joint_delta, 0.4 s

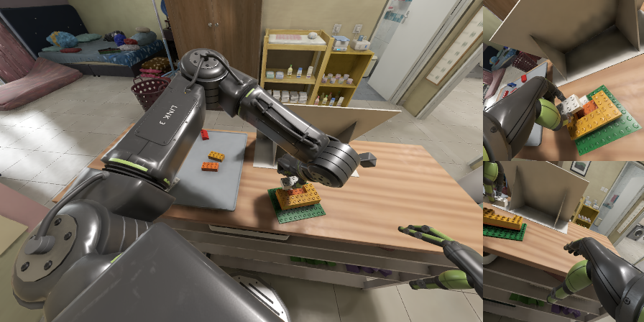R joints -13 57 12 132 -110 53 -166, 392 -243 72, 15 39 -91, 91 31 28, 96, tips 15 -12 123, 21 106 124, 4 106 125, -13 107 122, -28 104 102. L joints 107 17 -107 116 75 -101 139, 423 74 104, 1 1 -100, -73 -68 -1, 14, tips 16 -27 124, 16 -67 125, 6 -45 62, -10 -43 56, -22 -42 51. Torso joints 341. Base. Head 33 47. Camera 88 41 510, 57 38 -73, 55 -84 0

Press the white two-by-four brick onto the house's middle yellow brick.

R502500498501498500502500 L500408480449531522553486t503470489i504530488m500500500r500500500l500500500 B500500500
